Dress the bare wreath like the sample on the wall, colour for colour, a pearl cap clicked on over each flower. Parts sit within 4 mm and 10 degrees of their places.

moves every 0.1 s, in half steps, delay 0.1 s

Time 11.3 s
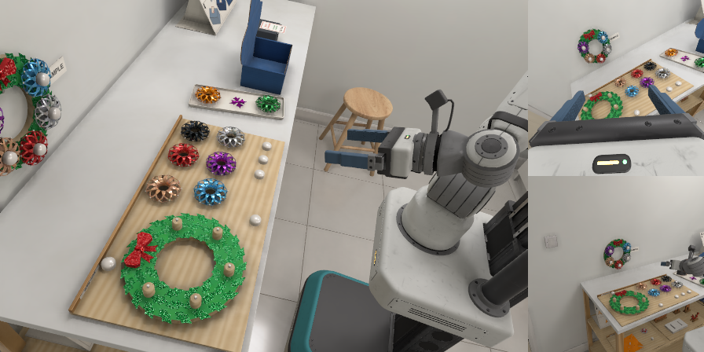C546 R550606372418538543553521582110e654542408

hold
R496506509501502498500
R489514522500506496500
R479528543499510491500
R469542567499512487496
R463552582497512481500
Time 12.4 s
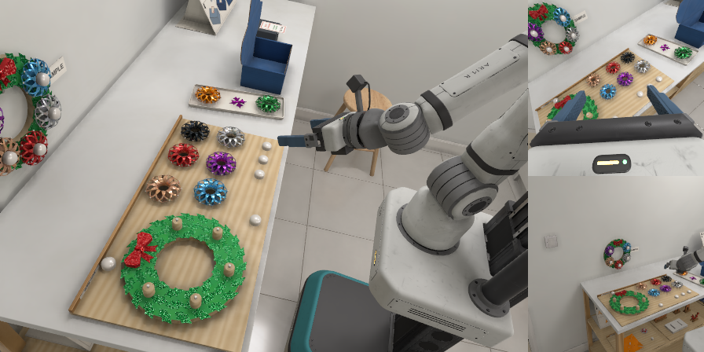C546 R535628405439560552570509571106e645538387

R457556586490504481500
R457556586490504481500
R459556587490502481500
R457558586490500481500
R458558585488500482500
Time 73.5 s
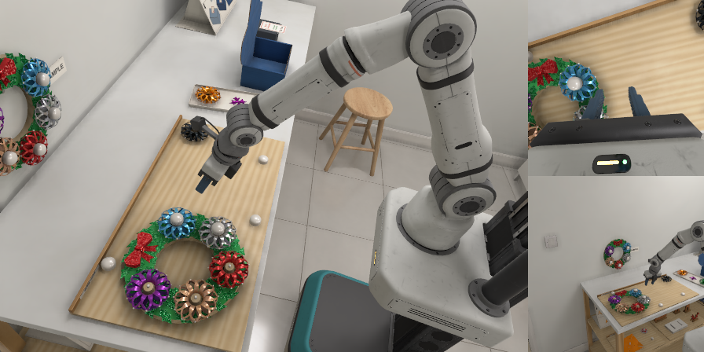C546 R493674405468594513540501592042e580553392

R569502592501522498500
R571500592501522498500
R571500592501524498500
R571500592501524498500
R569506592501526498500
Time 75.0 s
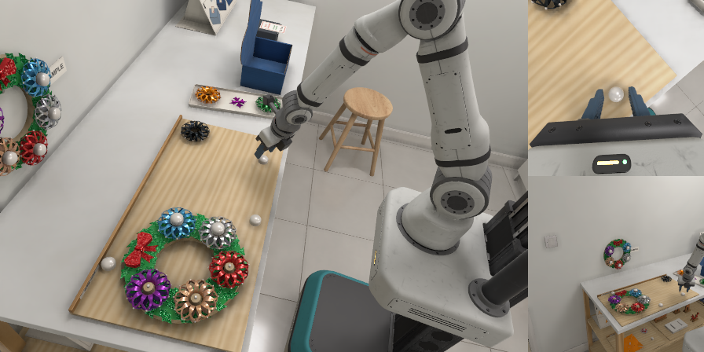C546 R529690452478594524575500566042e584555414

R501510498
R501524496
R501528496
R501522498502500501500
R500512500
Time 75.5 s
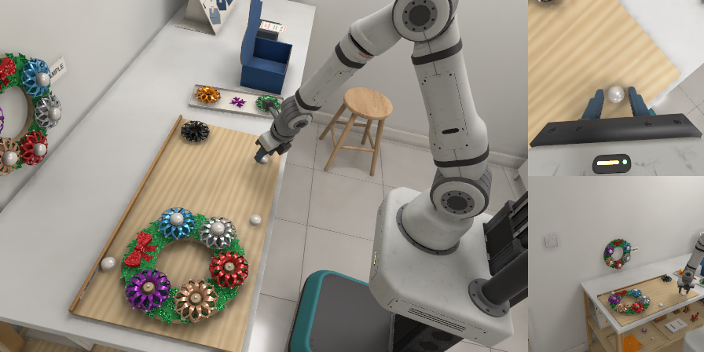C546 R529695451478594525575500566042e580557415

hold
hold
R500500500500500500478
hold
hold
hold
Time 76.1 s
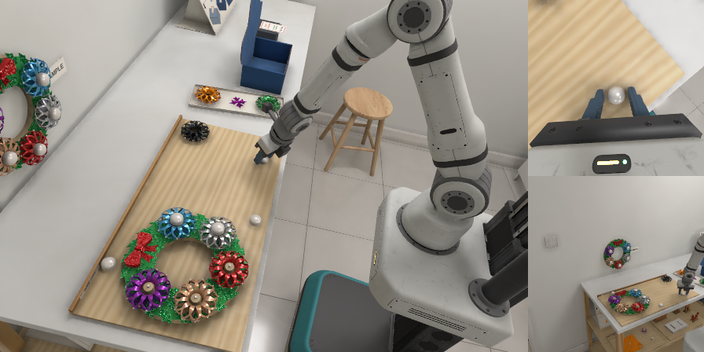C546 R529696451478594525575500567032e580558415

hold
hold
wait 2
R500480500
R500460496
R498438478500494500500
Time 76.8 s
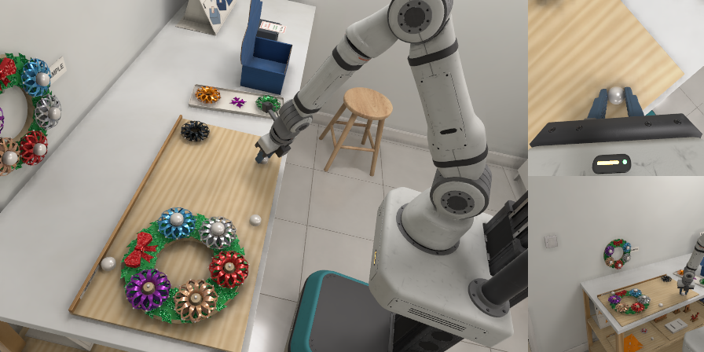C546 R529693451478594525575500566029e583555414

R492426454500488500500
R488438422500482500500
R484464399498476499500
R481486389498474499500
R481498385498472499500
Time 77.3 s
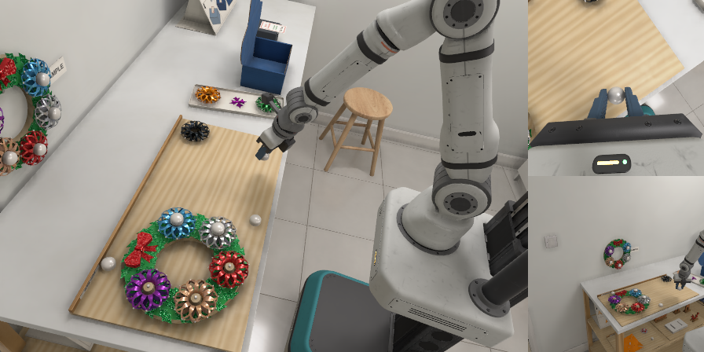C546 R526679433474594522564500577029e592547400

R481502383500470500500
R482502381500470500500
R482502381498470499500
R481502383498470499500
R481504383498468499500
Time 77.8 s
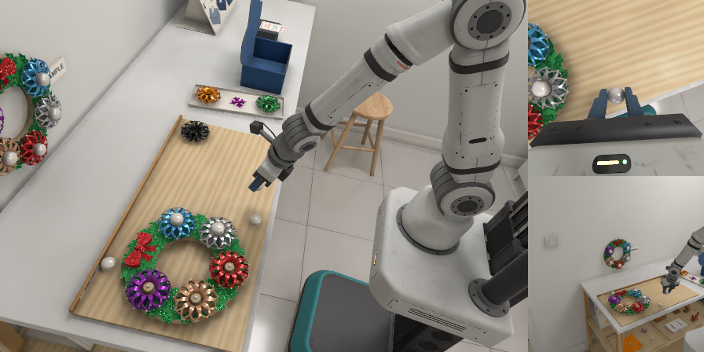C546 R521678402470594514541499591029e591546388

R481504383498470499500
R481502383497470501500
R481502383499470502500
R483504384500472500500
R483508390498474499500
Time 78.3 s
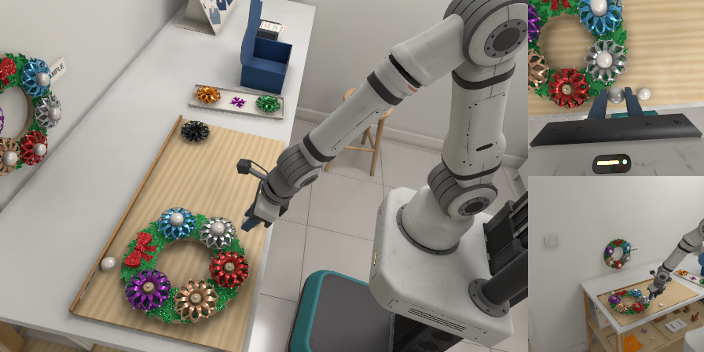C546 R516679371467594506514499599029e589548376

R487512418498480499500
R492512450498488499500
R496508477
hold
R500502500499500502500
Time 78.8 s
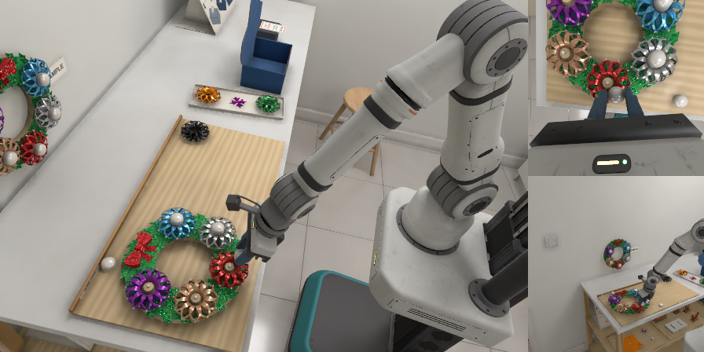C546 R514681356467595501502500600029e586550371

hold
R500500500
R498500499
R486502492
R476504484
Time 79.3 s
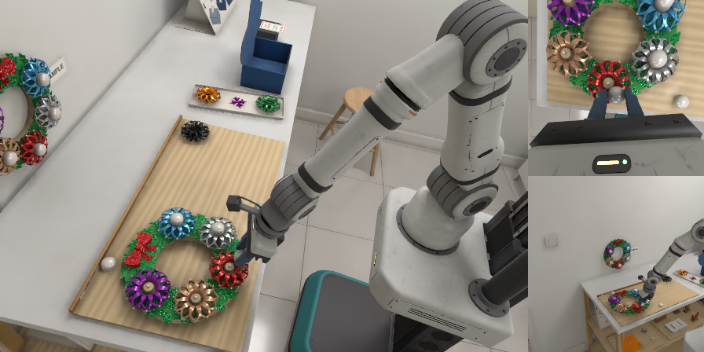C546 R513681356467594500502500600029e585551371

R476504484
R481504488
R488504493
R493506495
R499506497
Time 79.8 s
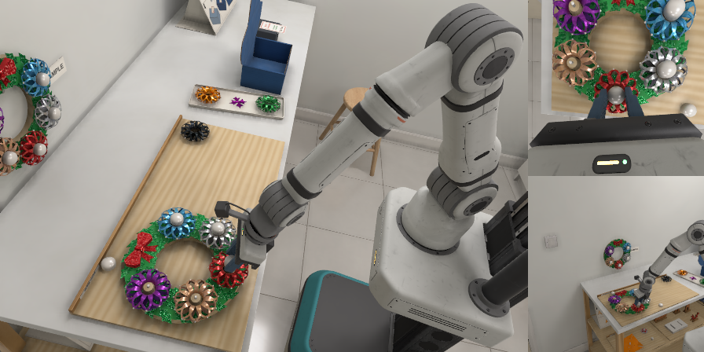C546 R508683352467594501502500600029e581553369

R500508500
R500512500
R500516500
R500516500
R500518500
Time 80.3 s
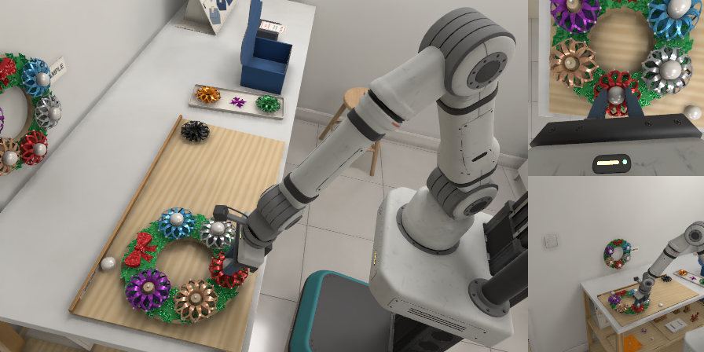C546 R508685352467594501502500600029e580554368

R500518500
R500516500
R500508500
R500498500
R500496500
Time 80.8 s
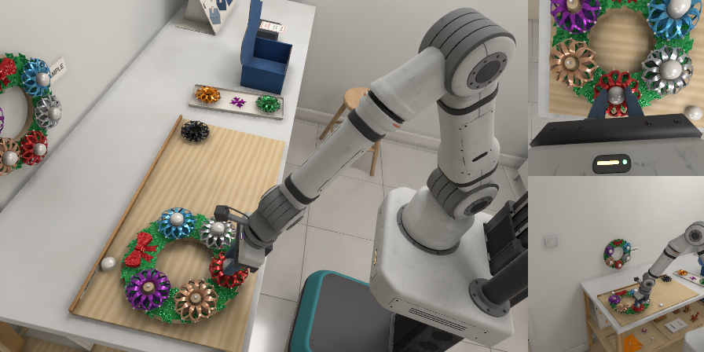C546 R508685352466594500502500600029e580554368

hold
hold
R500496500500500500510
hold
hold
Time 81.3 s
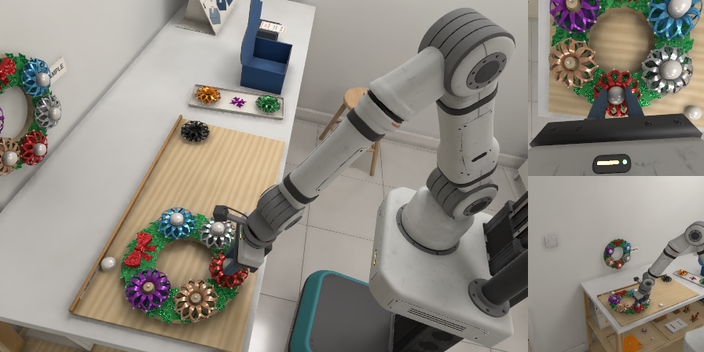C546 R508685352467594500502500600035e580554369

hold
R500492500
R502478501
R508464514500504500500
R515452538500510500500
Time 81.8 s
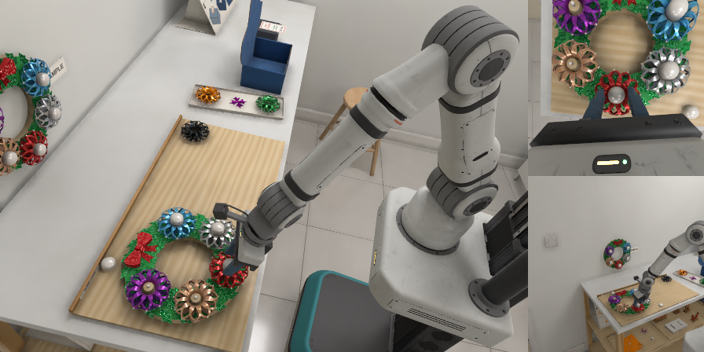C546 R508682353467594501502500600039e583552370

R523454563500520500503
R532470583500528500500
R536488596500532500500
R537496598500534500500
R536508596503536499500
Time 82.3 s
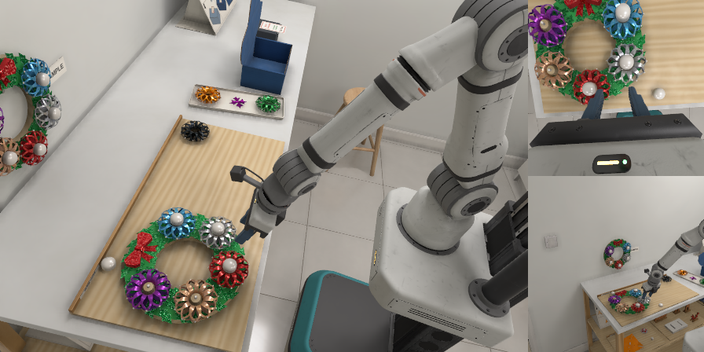C546 R516673373467594508524501597042e594545379

R535524591503536499500
R528544577500532500500
R520566557500526500500
R512568535502518501500
R505552515502510501500
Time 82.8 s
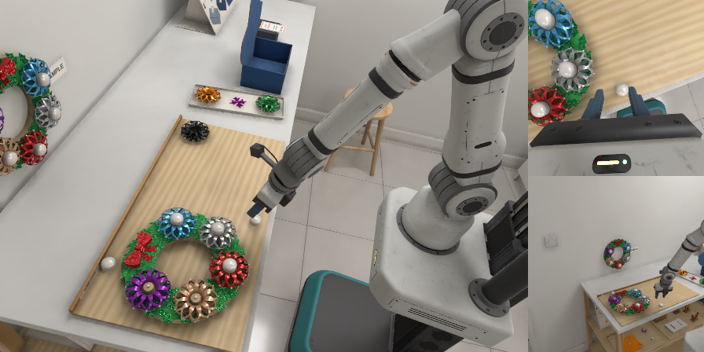C546 R523685392471594517550500586042e586549384

R503528503
R503510499
R501502498
R500500500
hold
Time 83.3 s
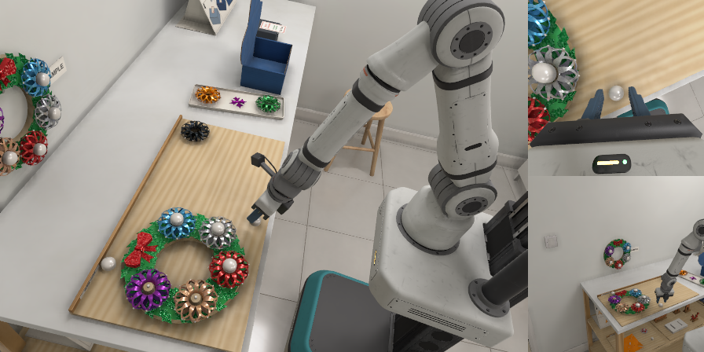C546 R524690393471594518553500585042e582551384

R500506500
R500518500
R498528499
R498528499
R500518500498500499500
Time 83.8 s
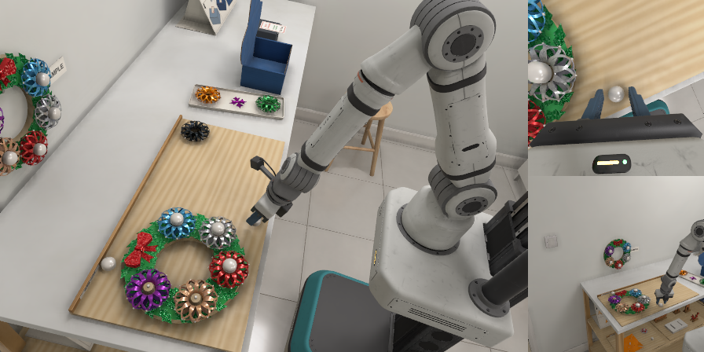C546 R523694393471594518553500585042e577554384

R502508501
hold
R500500500
R500500500500500500478
hold
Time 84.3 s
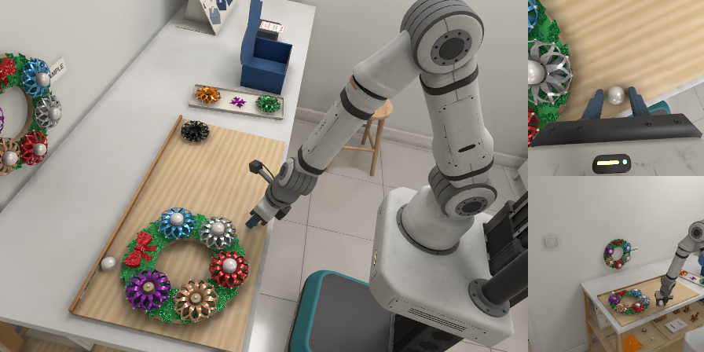C546 R523696393472594517553500585042e576555384

hold
hold
hold
hold
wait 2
R500484500
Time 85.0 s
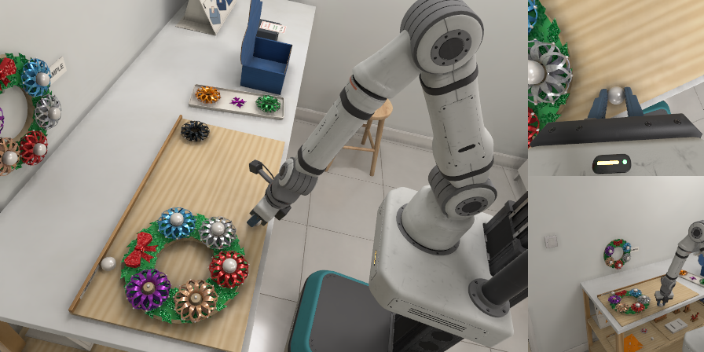C546 R524696393472594517553500585029e576555384

R498464499502500501500
R495444491502496501500
R492432482500490500500
R482434459500482500500
R469448430500474500500
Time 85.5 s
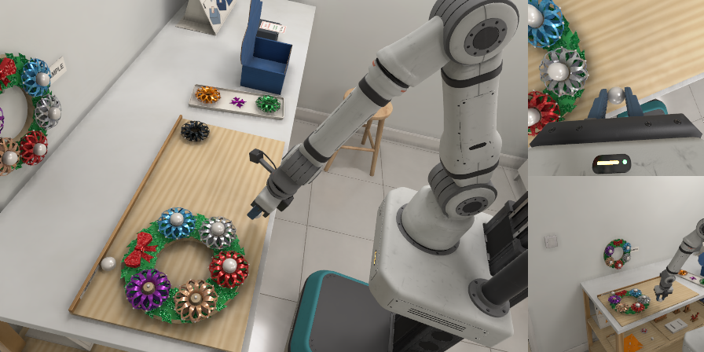C546 R521682389470594516547500588029e589548383

R459468409500468500500
R454484403500466500500
R453494402498468499500
R453500402498468499500
R453500400500468500500
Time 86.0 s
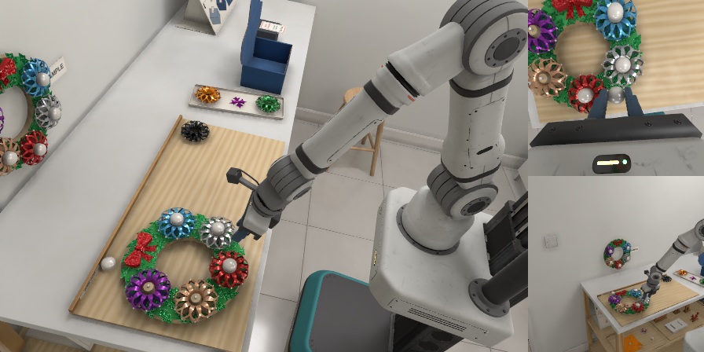C546 R509677364467594507519500598029e586550374

R455500401500470500500
R456504403500472500500
R457508408499474502500
R466514427497480501500
R479518455497488501500
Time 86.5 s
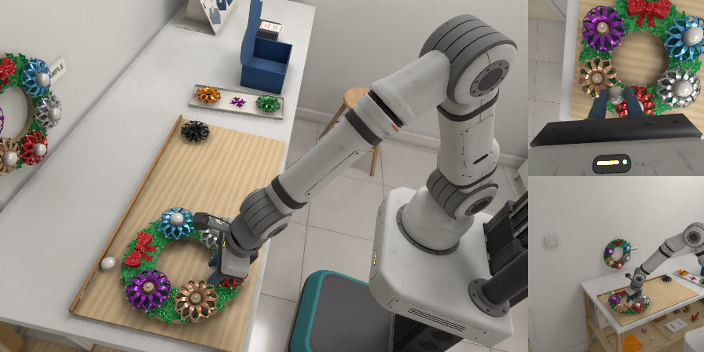C546 R498679339467594499494499600029e578556364

R489514479
hold
R500500500
R501500503
hold
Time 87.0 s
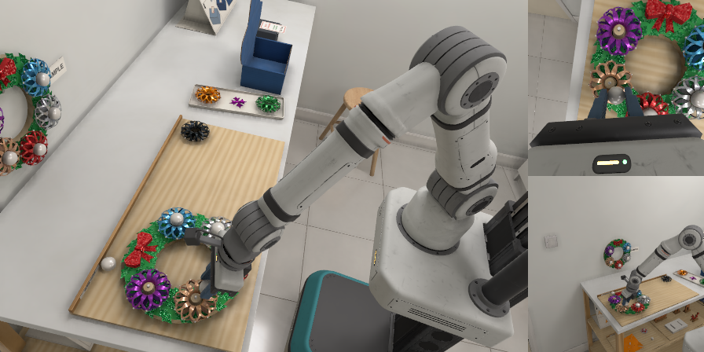C546 R497681336466594497492500600029e576558362

R493502495
R483504489
R477506487
R479508488
R487506490
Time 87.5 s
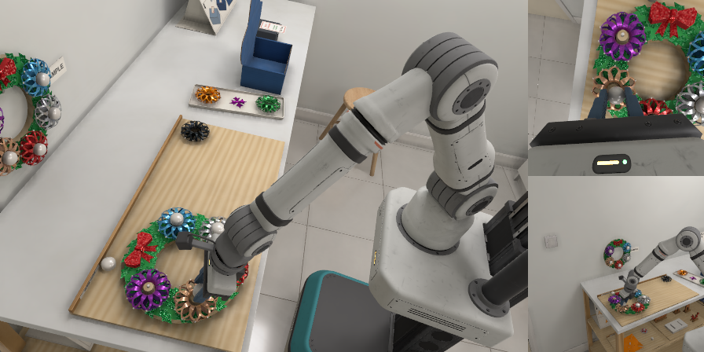C546 R493682334466594497492500600029e573561360

R493504495
R496506499
R498508499
R500512500
R502512501
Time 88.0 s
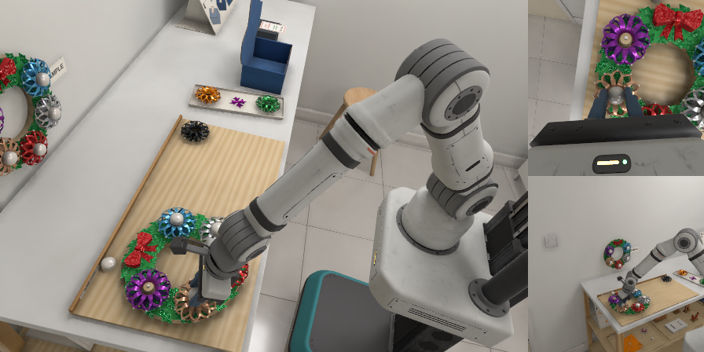C546 R491684333466594497492500600029e572562360

R502516501
R501518503
R502520501
hold
R501512503
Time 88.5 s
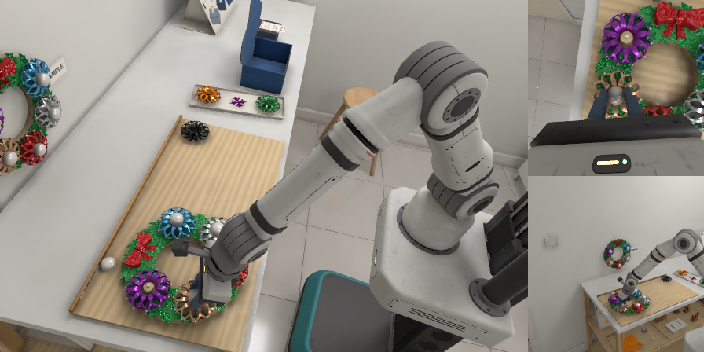C546 R491685333465594497492500600029e571563359

R501502503
R501498503
hold
hold
R501496503503500499510
hold
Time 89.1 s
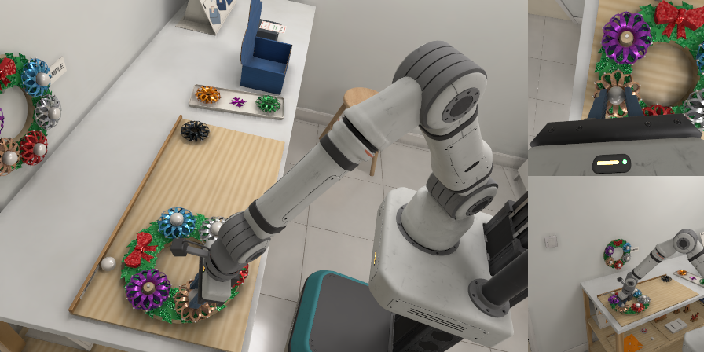C546 R491685333466594497492500600029e571563359

hold
R500498500
R500496500500500500500
R500480500
R492462503
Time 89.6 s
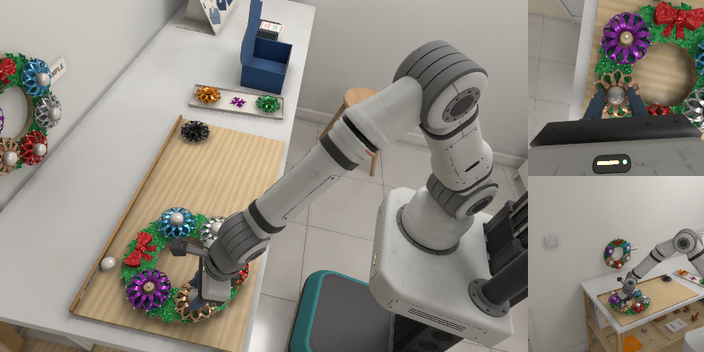C546 R492684333467594498492500600039e572562360

R462452515499506502500
R428452530499512502500
R407468541499514502500
R397484543501516503500
R394496545501516503500
